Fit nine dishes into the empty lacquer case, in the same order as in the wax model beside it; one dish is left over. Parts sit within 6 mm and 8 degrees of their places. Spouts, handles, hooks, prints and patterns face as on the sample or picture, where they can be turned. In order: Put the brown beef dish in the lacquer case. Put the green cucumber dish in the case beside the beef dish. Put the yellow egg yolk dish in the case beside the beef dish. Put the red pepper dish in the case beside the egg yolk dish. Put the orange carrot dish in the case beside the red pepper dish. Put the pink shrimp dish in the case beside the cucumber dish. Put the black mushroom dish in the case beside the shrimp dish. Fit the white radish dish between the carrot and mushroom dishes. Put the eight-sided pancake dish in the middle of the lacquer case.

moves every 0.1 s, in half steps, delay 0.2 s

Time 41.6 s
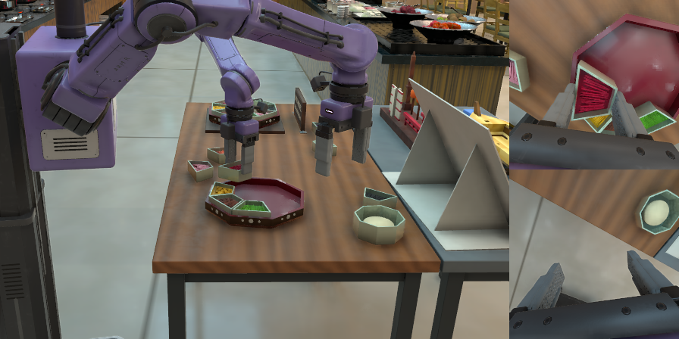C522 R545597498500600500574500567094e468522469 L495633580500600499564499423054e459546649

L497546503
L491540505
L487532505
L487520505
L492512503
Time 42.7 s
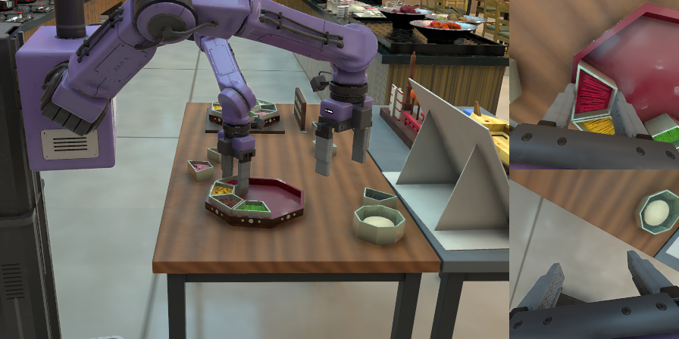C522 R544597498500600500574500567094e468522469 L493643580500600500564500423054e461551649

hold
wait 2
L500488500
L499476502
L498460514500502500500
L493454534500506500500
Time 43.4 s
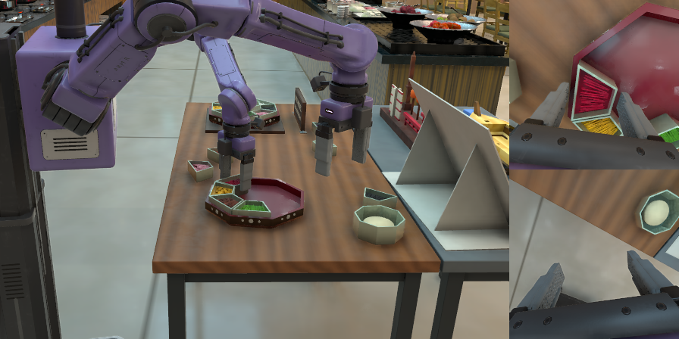C522 R545597498500600500574500567094e468522469 L493643580499600500564500423072e461551648

L489460565500512500500
L484474594500516500500
L479488616500520500500
L479498626500522500500
L476502632500524500500
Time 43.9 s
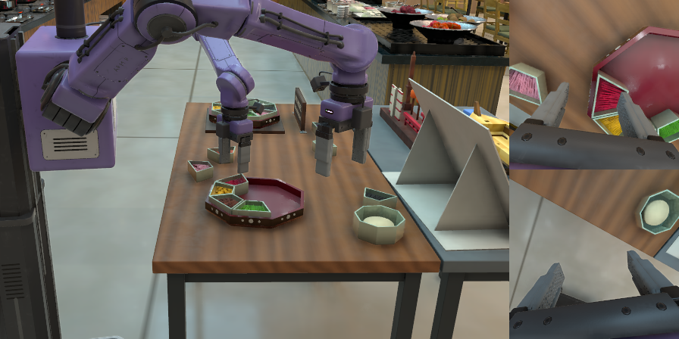C522 R545597498500600500574500567094e468522469 L491635592500600500558500419072e455546657

L476502632502524501500
L476502632502524501500
L476502632502524501500
L478502628502522501500
L480502618502520501500
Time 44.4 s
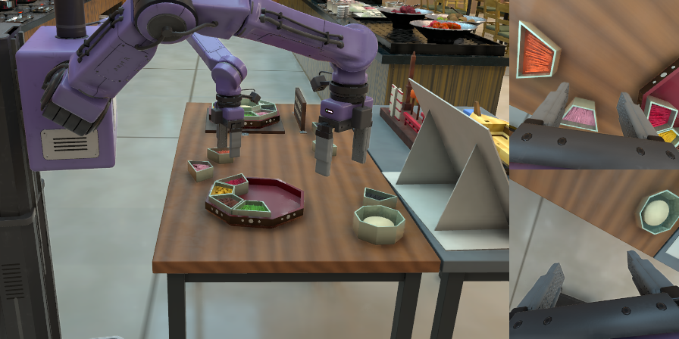C522 R545597498500600500574500567094e468522469 L486635619500600499544499410072e437546675

L484502594502516501500
L488502567502512501500
L494502537
hold
hold
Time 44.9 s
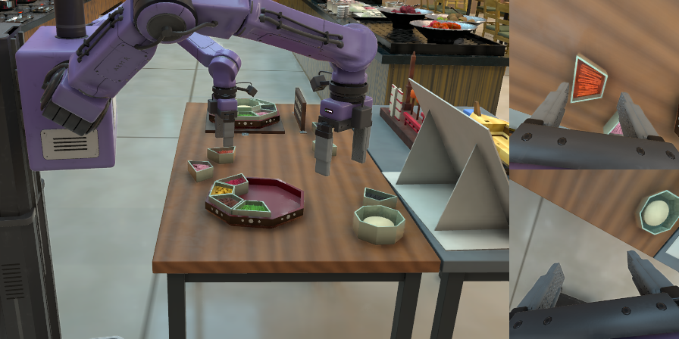C522 R544597498500600500574500567094e468522469 L482636639500600499532500405072e420548685

hold
L499524502
L499546502
L499558502
L500548500
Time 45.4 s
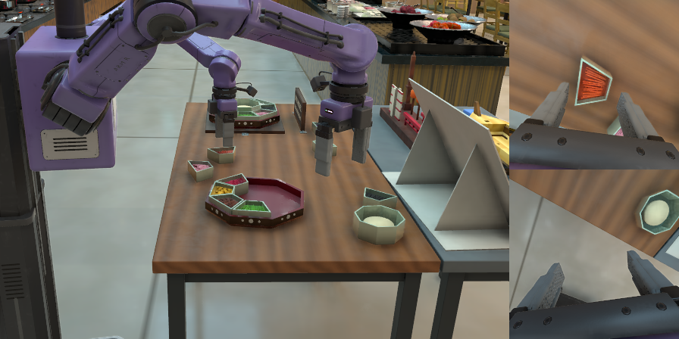C522 R544597498500600500574500567094e468522469 L482637641500600500531500405072e419549685

L501530498
L501514498
L500506500
hold
hold
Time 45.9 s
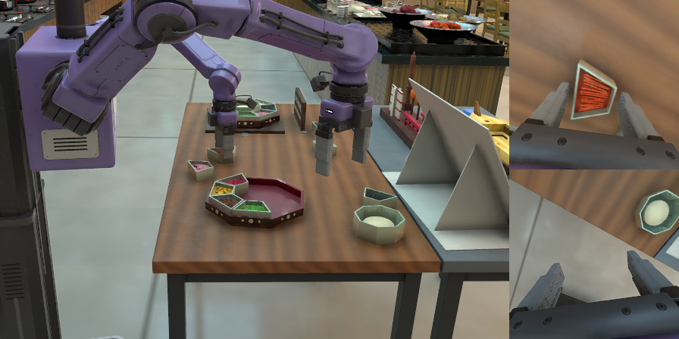C522 R545597498500600500574500567094e468522469 L482645641499600500532500405072e423552685

hold
L500500500500500500467
hold
hold
hold
hold
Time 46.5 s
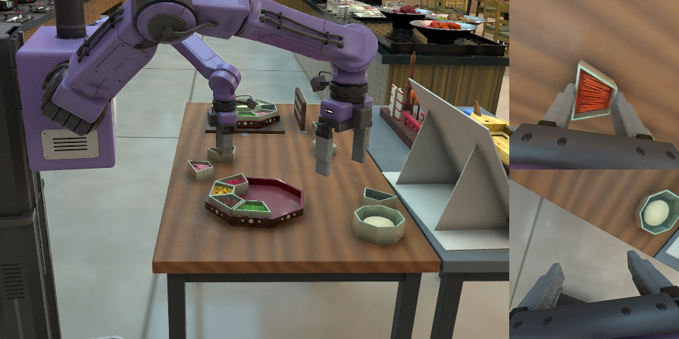C522 R544597498500600500574500567094e468522469 L482646641500600500532500405054e423552685

hold
L500488500
L502474496
L507456484500504500500
L516446463500508500500
L530448432500514500500
L542458405500518500500
L551472385500522500500
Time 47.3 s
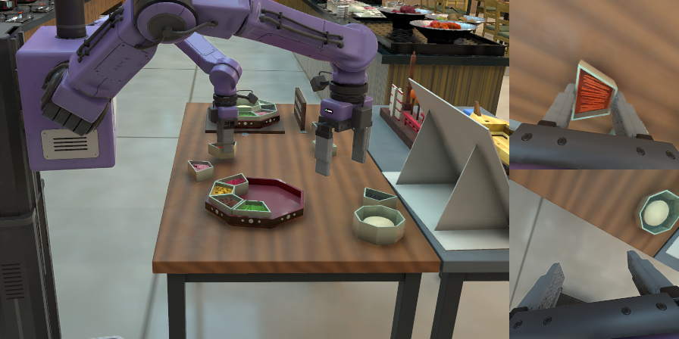C522 R544597498500600500574500567094e468522469 L483640639500600500530500405054e423549684

L555480376498526499500
L557482372498526499500
L555482371498526499500
L557484372498526499500
L557490372498526499500
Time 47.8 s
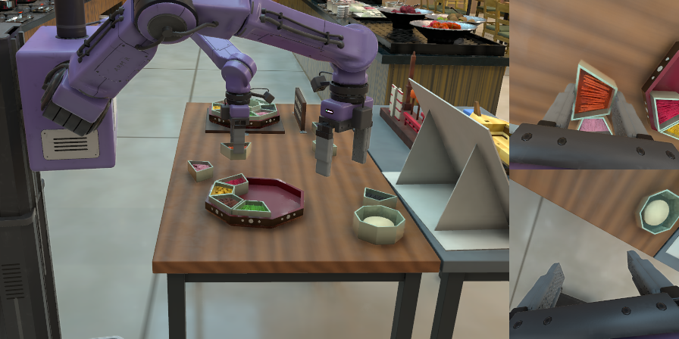C522 R545597498500600500574500567094e468522469 L494634616499600500514501401054e441544671

L555496378498524499500
L550502389499522497500
L537504416499518497500
L524506445
L512504473500506500500
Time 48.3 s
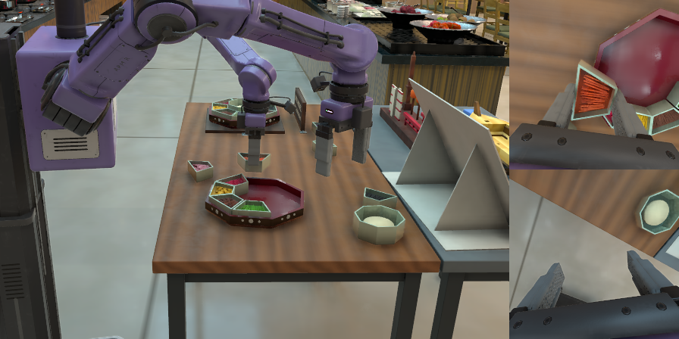C522 R545597498500600500574500567094e468522469 L505632590499600500496500400054e457545651

hold
hold
hold
hold
L501514503
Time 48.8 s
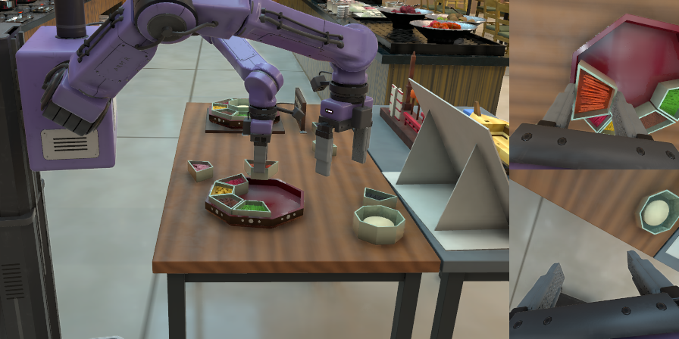C522 R545597498500600500574500567094e468522469 L508633583499600500491500400054e461547645

L501528503
L500544504
L498546504
L496542509
L492532512
L494520513
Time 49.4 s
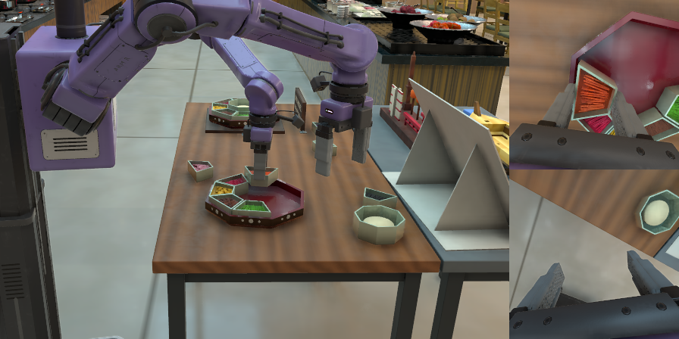C522 R545597498500600500574500567094e468522469 L509639583499600500491500400054e462550644

L497512507
hold
hold
hold
L500502500500500500519
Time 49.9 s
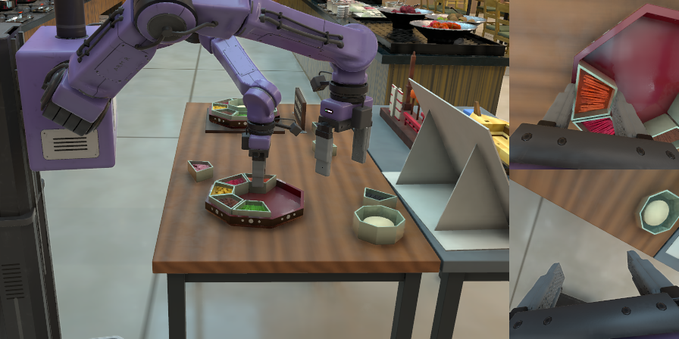C522 R544597498500600500574500567094e468522469 L508643585500600500491500400054e462552646

hold
hold
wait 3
L500488500
L497476501500502500500
L489460506500510500500e487468510
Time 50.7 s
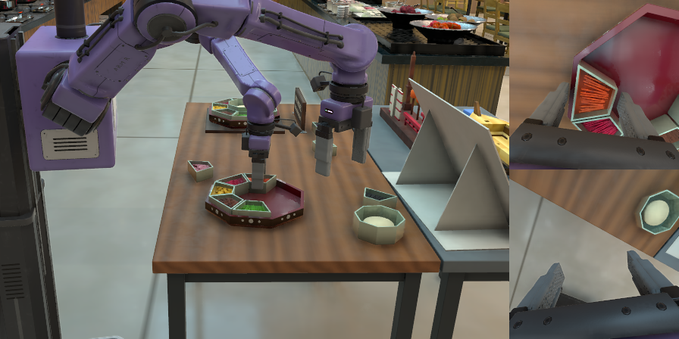C522 R545597498500600500574500567094e468522469 L508644585500600500491500400073e462552646

L473454516500520500500
L450460533500540500500
L426474548500558500500
L408488560500574500500
L398498566500582500500
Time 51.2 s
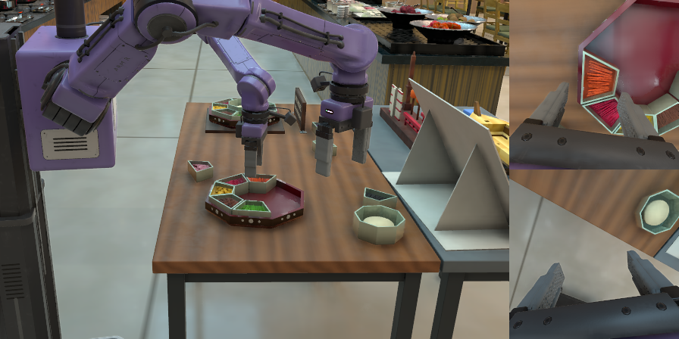C522 R545597498500600500574500567094e468522469 L503636588500600500477500403073e459547649

L395502569499584502500
L393502568499584502500
L396502565499582502500
L404502562502576501500
L423504549502562501500
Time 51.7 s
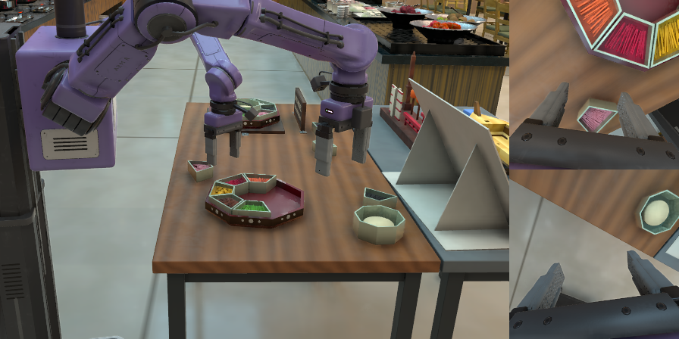C522 R545597498500600500574500567094e468522469 L482635602501600500427500432073e446542665

L445502535502544501500
L470502517
L488500508501510503500
hold
hold
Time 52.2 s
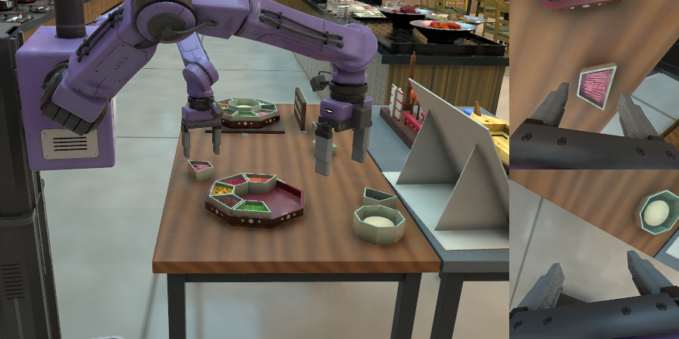C522 R544597498500600500574500567094e468522469 L469636610501600500407501462073e433540675

L500500500500500500500
L500504500
L500524500
L500546500
L500556500
L500548500
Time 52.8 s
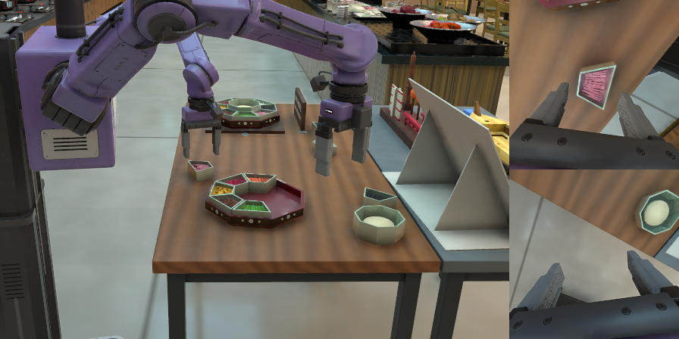C522 R544597498500600500574500567094e468522469 L469636611500600500407500463073e434541675

L500530500
L499516502
hold
L500502500
hold
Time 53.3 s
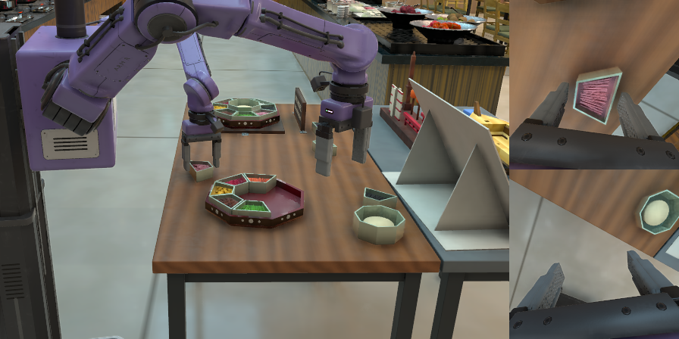C522 R545597498500600500574500567094e468522469 L469645611500600500407500463073e438544674

L500500500500500500467
L498500499
hold
hold
L500500500
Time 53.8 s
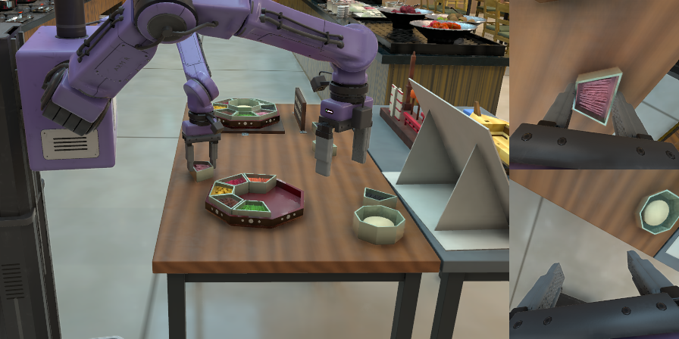C522 R545597498500600500574500567094e468522469 L469646611500600500407500463054e438544674

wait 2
L500490500
L501476498500498500500
L509456489500490500500
L520442474500478500500
L541438453500456500500
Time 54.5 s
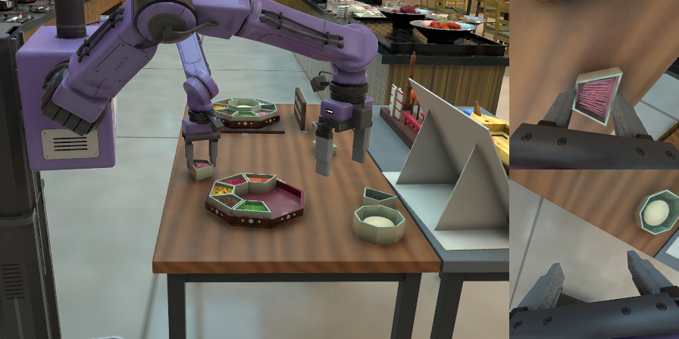C522 R545597498500600500574500567094e468522469 L469644610500600500407500462054e438544674

L559446432500438500500
L572460416500424500500
L579474406500416500500
L581484402498412499500
L581492402499412497500
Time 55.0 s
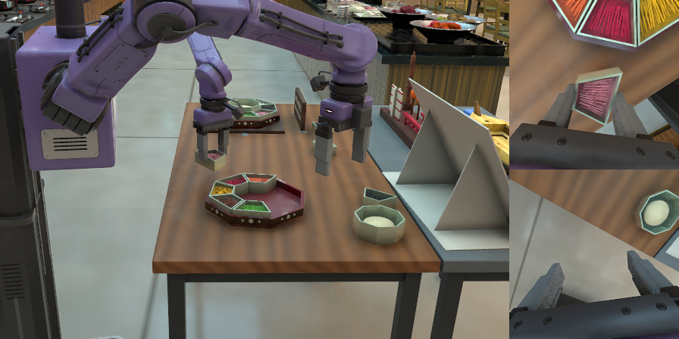C522 R545597498500600500574500567094e468522469 L479633599500600500428500431054e443540667

L581496402499412497500
L581500402501412498500
L583500403498412499500
L583500403498412499500
L584500404499410497500
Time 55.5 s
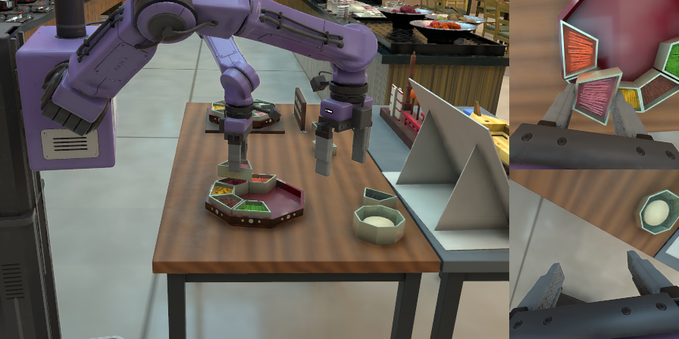C522 R545597498500600500574500567094e468522469 L496631578499600501484501401054e458543648

L582500405501412498500
L577502412501416498500
L569504419499426497500
L553506440499444497500
L535506461499462497500
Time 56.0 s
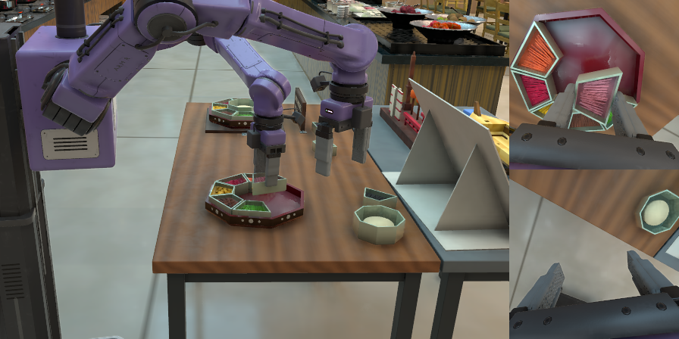C522 R545597498500600500574500567094e468522469 L513632558499600500546501411054e467550626

L518504484
hold
L504500502
hold
hold
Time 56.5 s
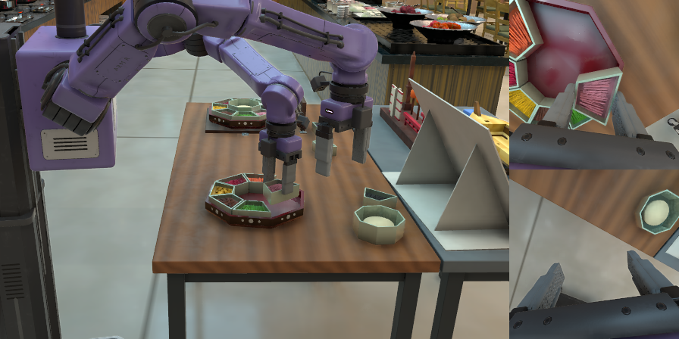C522 R545597498500600500574500567094e468522469 L518633551500600500564500423054e468555615

L500514500
L500528500
L498542499
L500546496
L502542490
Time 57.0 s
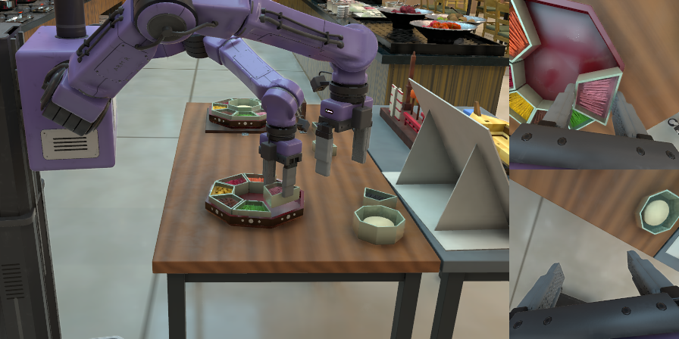C522 R545597498500600500574500567094e468522469 L519635551500600500564500423054e468556615

L502534486500500500500
L501522487
hold
L499504497
hold
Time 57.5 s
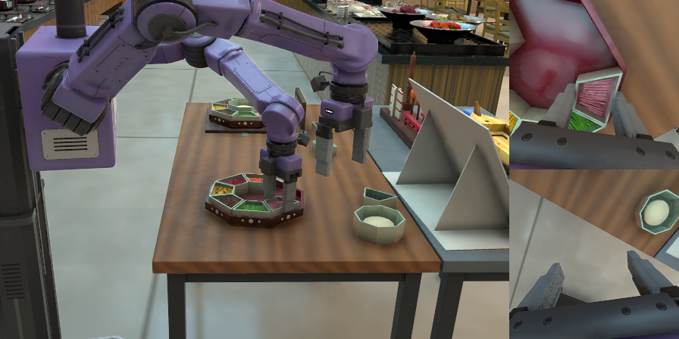C522 R545597498500600500574500567094e468522469 L519643549500600500564500423054e469562612

hold
hold
L500502500500500500518
hold
hold
hold
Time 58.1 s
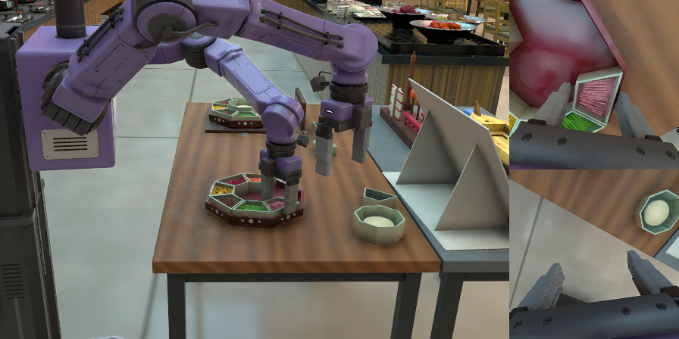C522 R545597498500600500574500567094e468522469 L519644549500600500564500423072e469562611

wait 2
L500488500
L499472502500498500500
L498452514500492500500e497462516
L496440533500484500500
L492444567500468500500
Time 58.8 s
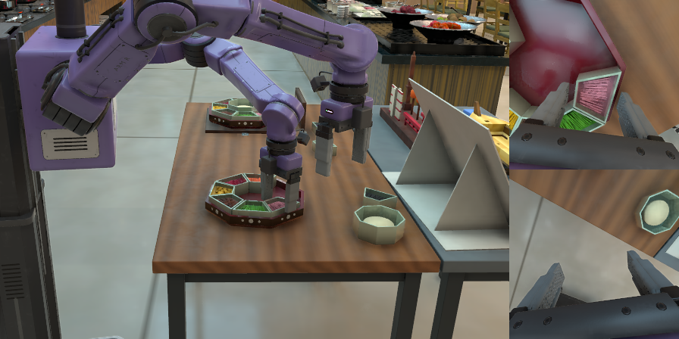C522 R545597498500600500574500567094e468522469 L519641549500600500564500423072e468561611

L489456598499454502500
L489470624499442502500
L487478637499436502500
L485482642502432501500
L483482641502430501500
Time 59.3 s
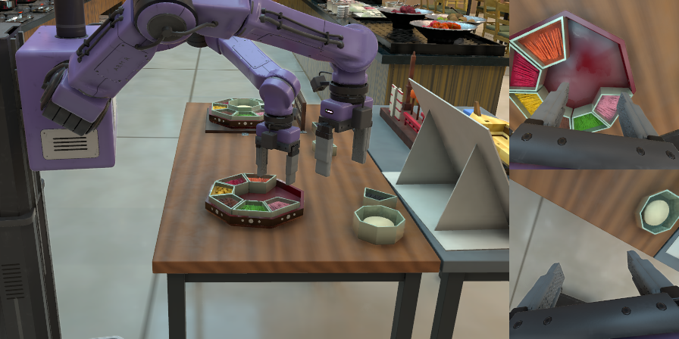C522 R545597498500600500574500567094e468522469 L517631566500600499583499444072e467552626

L483484641502430501500
L485482642501432503500
L487484643501432503500
L486484645501432503500
L485484642502432501500
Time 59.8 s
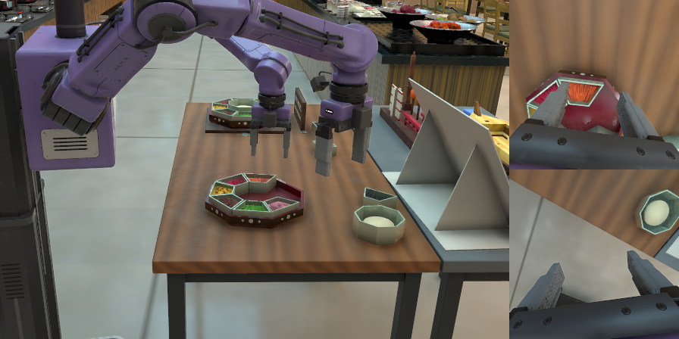C522 R545597498500600500574500567094e468522469 L514627596500600500600500491072e459546650

L485484642502432501500e432484575
L485482642502432501500
L485482642500430500500
L485482642500430500500
L485484642502432501500
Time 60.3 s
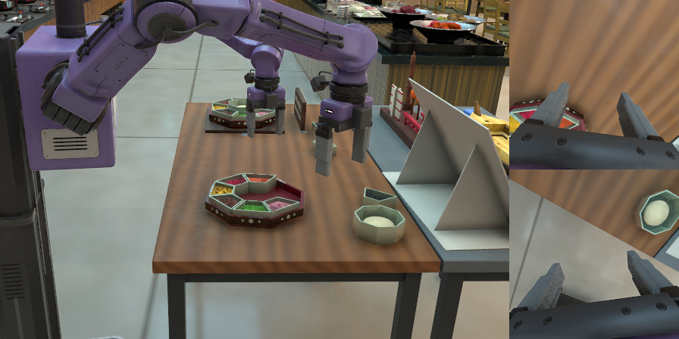C522 R544597498500600500574500567094e468522469 L511624625500600500592500539072e445543667

L486484638502434501500
L487484628501438503500
L489486603502450501500
L492490573502466501500
L495496540502482501500
